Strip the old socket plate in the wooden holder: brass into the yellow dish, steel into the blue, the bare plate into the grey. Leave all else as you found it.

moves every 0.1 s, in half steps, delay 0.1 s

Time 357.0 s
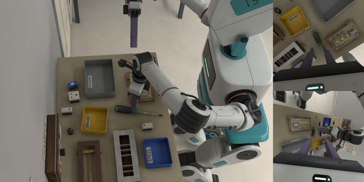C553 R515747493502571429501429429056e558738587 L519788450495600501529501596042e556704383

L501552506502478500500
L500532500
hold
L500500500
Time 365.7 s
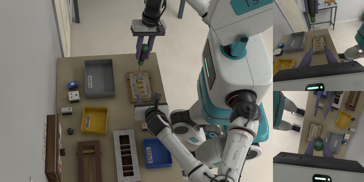C553 R524756487491599489402489484029e552711565 L529783457490553584599501512050e582746341

R515508509515542483500
R508532505507522493500
R504536502
R502518502500502498500
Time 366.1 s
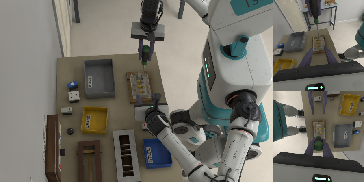C553 R527760489499600500400499509029e551707559 L529783457490553584599501512050e582746341

R500504500
hold
hold
R500504500 L498512522
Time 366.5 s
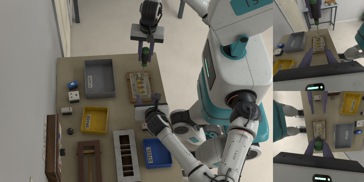C553 R527761489500600500400500510029e550708559 L529783457490553584599501512050e582746341

R498506500 L494524546
R498506500 L492536568
R500502500 L491542582
L491546588e423500558
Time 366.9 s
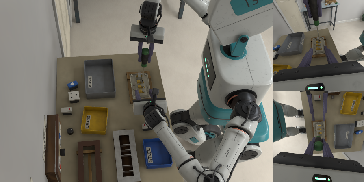C553 R527763489500600500400500510029e550709559 L527789468490553584599500512050e574747345

L491546584e429492558
L493544558
L496542530
L497538510
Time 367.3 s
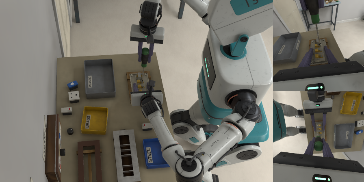C553 R527763489500600500400500510029e550709559 L525799483490553584599500512050e559747357

L500530502
L500520498
L500520496496500498500
hold
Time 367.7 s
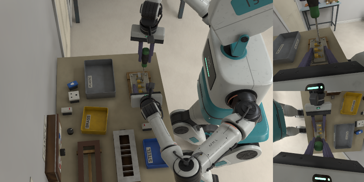C553 R527762489500600500400500510029e550708559 L525802485489551585599501512050e558750359

hold
R498506500
R498510502
R498508502
hold
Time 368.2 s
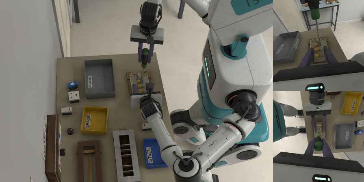C553 R527763489500600500400500510029e550709559 L525802485489551585599500512050e558750359

hold
R498504500500464500500
R500504500500428500500
R500504500500404500500e490518499
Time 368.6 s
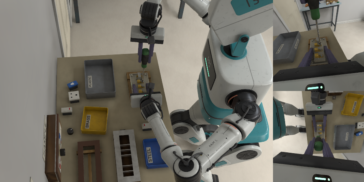C553 R527763489500600500400500499029e549710559 L525802485489551585599500512050e558750359

R500504500500388500500
R498504500500382500500e488522497
R498504500500384500500e496504498
R498504500500406500500
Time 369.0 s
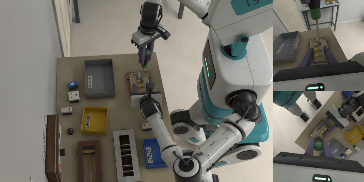C553 R527763489500600500431499427029e547714559 L525802485489551585599500512050e558750359

R500502500500434500500
R500498500500464500500
R500492500500496500500
R498492500500548500500e510480499
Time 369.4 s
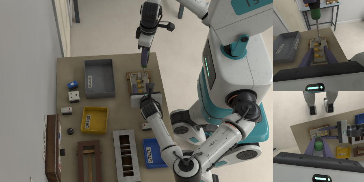C553 R527763489500600500477500403029e546715559 L525802485489551585599500512050e558750359

R498496500500594500500e514472499
R498500500500612500500
R498500500500614500500
R498500500500616500500e518470500
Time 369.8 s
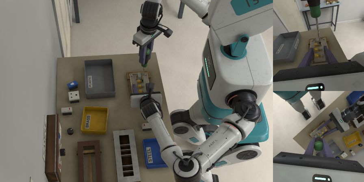C553 R527762489500600500426500432029e549711559 L525802485489551585599500512050e558750359

R498500500498616500500
R498498502498616500500
R498500502500616500500e518472498
R498500500500616500500
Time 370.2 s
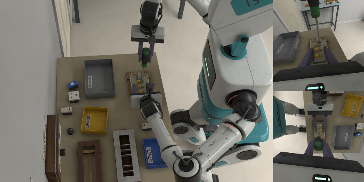C553 R527762489500600500401500515029e552705559 L525802485489551585599500512050e558750359

R498500500500616500500
R498500502500616500500
R498500502500616500500
R498500502500616500500
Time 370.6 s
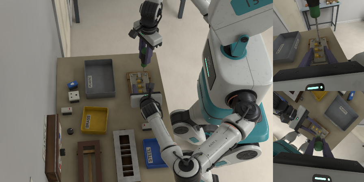C553 R527762489500600500450500587029e556699558 L525802485489551585599500512050e558750359

R500500500500608500500
R500500500500566500500
R500500500500522500500
R498500500
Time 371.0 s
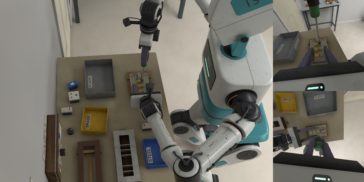C553 R527762489500600500520500598029e560694557 L525802485489551585599500512050e558750359

R498500500500500500500
R498502500500502500500
R500506500500512500500
R500510500500514500500
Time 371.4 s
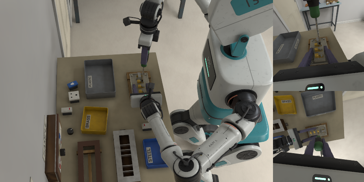C553 R527763489500600500524500597029e560694557 L525802485489551585599500512050e558750359

R500508500500480500500
R498504500500436500500
R498504502500406498500e483522509
R498504502500390498500
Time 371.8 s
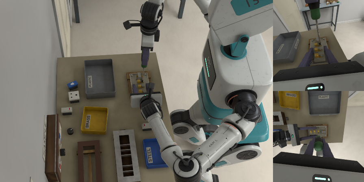C553 R527763489500600500497500600029e559696557 L525802485489551585599500512050e558750359

R498504500500384500500
R498504500500382500500
R498504500500382498500e481530506
R498504502500382498500
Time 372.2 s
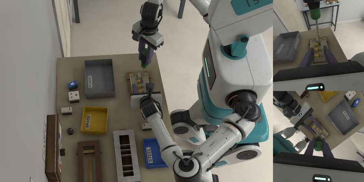C553 R527763489500600500420500561029e554702559 L525802485489551585599500512050e558750359

R500504500500382500500
R500504502500384500500
R498504502500384498500e484526501
R498504502500382498500
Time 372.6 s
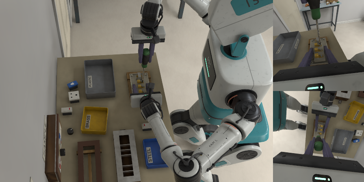C553 R527763489499600500403499476029e550709559 L525802485489551585599500512050e558750359

R500504500500382500500
R500504500500386500500e486524497
R498504500502406500500
R498502500500434500500e498504498
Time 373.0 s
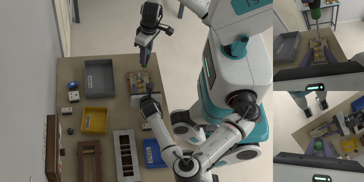C553 R527763489500600500455499411029e547714559 L525802485489551585599500512050e558750359

R498498502500464498500e506490501
R498494502500496500500
R500494500502548500500e512476499
R500496500502594500500
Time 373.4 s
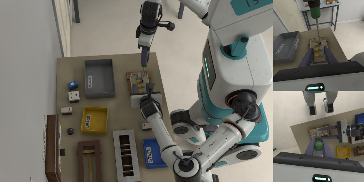C553 R527763489500600500469500405029e548713559 L525802485489551585599500512050e558750359

R498498498500612500500
R496500500498616500500e516474501
R498500500498616500500
R498500500498616500500
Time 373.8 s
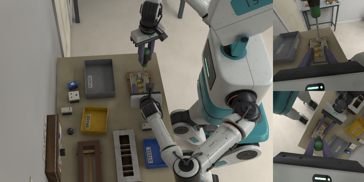C553 R527762489500600500408500461029e551707559 L525802485489551585599500512050e558750359

R498500502500616500500e520470498
R498500502500616500500
R498500500500616500500
R498502500500616500500
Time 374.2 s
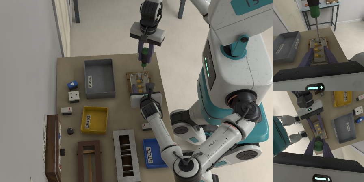C553 R527762489500600500412500547029e555701558 L525802485489551585599500512050e558750359

R498500500500616500500
R500500500500616500500
R500500502500616500500
R500500502500608500500
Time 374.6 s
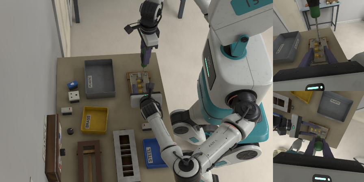C553 R527762489500600500482500598029e559695557 L525802485489551585599500512050e558750359

R498500500500566500500
R498500500500522500500
R498500500500504500500
hold
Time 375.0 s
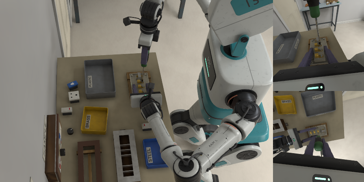C553 R527762489500600500523500597029e562692556 L525802485489551585599500512050e558750359

R500502500500502500500
R500506500500510500500e504492496
R500510502500510500500e504494496
R500508500500476500500e494506501
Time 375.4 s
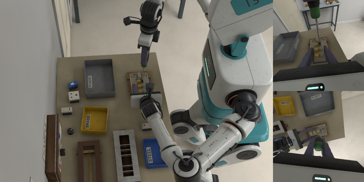C553 R527763489500600500528500596029e562691555 L525802485489551585599500512050e558750359

R498508500500436498500e483520507
R498508502500406498500
R498508502500390500500
R498508502500384500500
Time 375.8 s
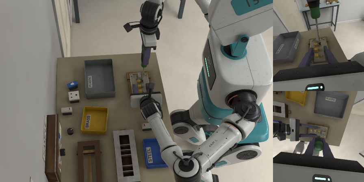C553 R527763489499600500475500597029e560694557 L525802485489551585599500512050e558750359

R498508500500382498500e475532508
R498508500500380498500e479530506
R498508500500380500500e479532506
R498508502500382500500e479534506
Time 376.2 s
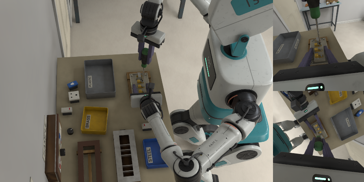C553 R527763489499600500409499541029e555701558 L525802485489551585599500512050e558750359

R498508502500382498500e479532506
R498508502500382498500e480532504
R500508500500386500500e482530502
R500508500500406500500e486526501
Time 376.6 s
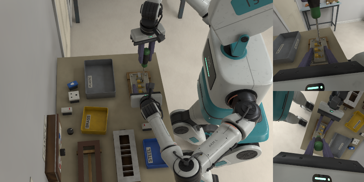C553 R527763489500600500411500455029e551707559 L525802485489551585599500512050e558750359

R498506500500432498500e490518499
R498502502500464498500
R498498502500496500500
R498496500500546500500
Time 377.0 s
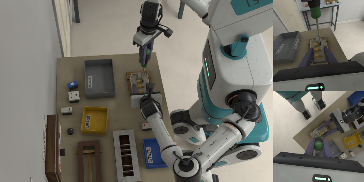C553 R527763489500600500436500423029e549711559 L525802485489551585599500512050e558750359

R498498500500594498500
R500500500500612500500e516472499
R498500500500616500500
R498500500498616500500
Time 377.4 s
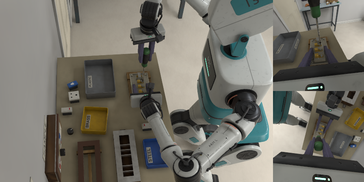C553 R527762489500600500402500482029e551707559 L525802485489551585599500512050e558750359

R498500502500616500500e522470498
R500500502500616500500
R498500500500616500500
R498500500500616500500e523468492
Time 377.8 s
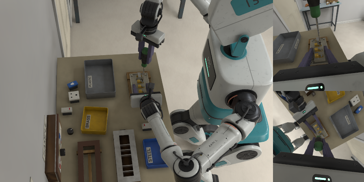C553 R527762489500600500425500566029e555701558 L525802485489551585599500512050e558750359

R498500500500616500500
R500500500500616500500
R500500502500616500500e527466486
R500500502500616500500
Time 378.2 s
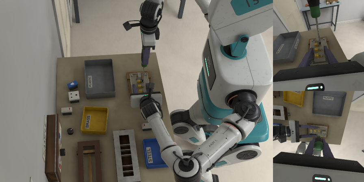C553 R527762489500600499504501600029e560694557 L525802485489551585599500512050e558750359

R500500500500608500500
R498500500500566500500
R498500500502522500500
hold
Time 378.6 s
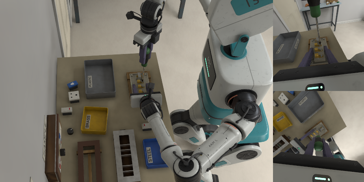C553 R527762489500600500562500578029e565688554 L525802485489551585599500512050e558750359

hold
R498506500498510500500
R500510500498512500500
R500506500500478500500
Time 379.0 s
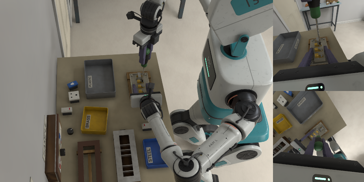C553 R527763489500600500566501575029e566688553 L525802485489551585599500512050e558750359

R498504500500436500500e485516507
R498504500500406498500
R498504500500390498500
R498504500500384498500
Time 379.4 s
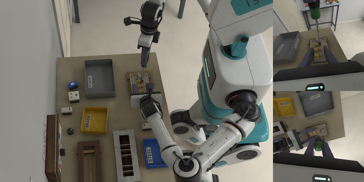C553 R527763489499600500519500598029e563691555 L525802485489551585599500512050e558750359

R498504502500382498500e477532514
R498504502498382500500
R500504500498384500500
R498504500500384498500e477530506
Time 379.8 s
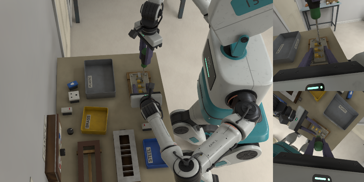C553 R527763489499600500435500576029e557698558 L525802485489551585599500512050e558750359

R498504500500382498500
R500502500500382498500
R500502500500382500500e482530504
R500502500500382498500
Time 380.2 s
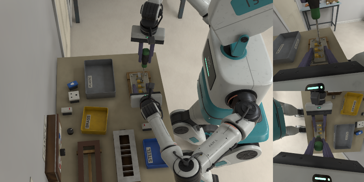C553 R527763489499600500400499496029e552705559 L525802485489551585599500512050e558750359

R500502500500388498500
R500502500500408498500e490520501
R500502500500434498500
R500498500500466498500
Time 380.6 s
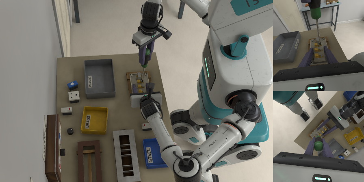C553 R527763489499600500431499428029e549710559 L525802485489551585599500512050e558750359

R500494500500498498500
R500492500500548498500
R498496500500594500500
R498500500500614500500e518470502
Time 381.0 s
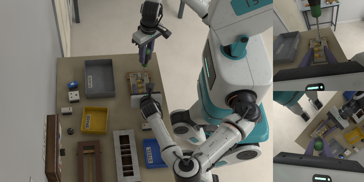C553 R527762489500600500420500441029e549710559 L525802485489551585599500512050e558750359

R498500500500616500500
R498500500498616500500
R498500502498616500500e522470500
R498500502500616500500
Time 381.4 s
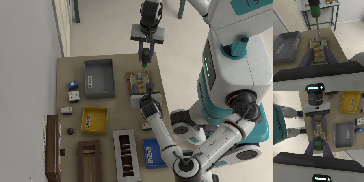C553 R527762489500600500403500526029e553704559 L525802485489551585599500512050e558750359

R498500500500616500500
R498500500500616500500e523468492
R500500502500616500500
R500500500500616500500
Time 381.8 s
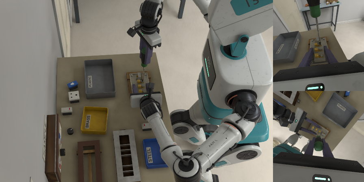C553 R527762489500600500460500592029e558697558 L525802485489551585599500512050e558750359

R500500500500616500500e527466484
R498500500500616500500
R498500500500608500500
R498500500500566500500
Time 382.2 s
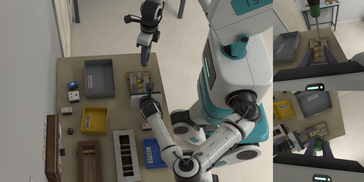C553 R527762489500600499546501589029e564690555 L525802485489551585599500512050e558750359

R500500502502522500500
hold
R498500500
R498500500498502500500
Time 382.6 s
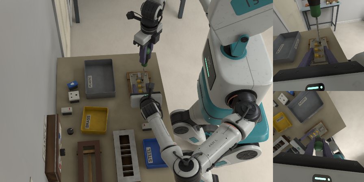C553 R527762489499600500562500578029e566688553 L525802485489551585599500512050e558750359

R498506500498510500500
R500510500500510498500
R500508500500476498500
R498504500500436500500
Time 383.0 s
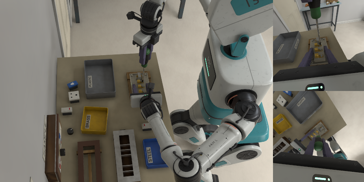C553 R527763489500600500564500577029e566688553 L525802485489551585599500512050e558750359

R498504500500408500500e479524512
R498504500500390500500
R498504502500382500500
R498504502498382498500e475532516
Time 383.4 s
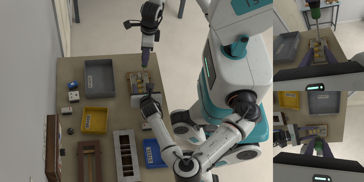C553 R527763489499600501496499600029e561693556 L525802485489551585599500512050e558750359

R498504500498384498500
R498504500500382500500
R498504500500382500500
R498504500498382498500e481532508
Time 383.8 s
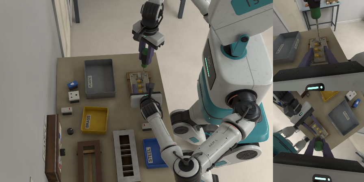C553 R527763489499600501419499559029e556699558 L525802485489551585599500512050e558750359

R498504500498382498500
R500504500498382498500
R500504500500382498500
R500504498500386498500e484526501
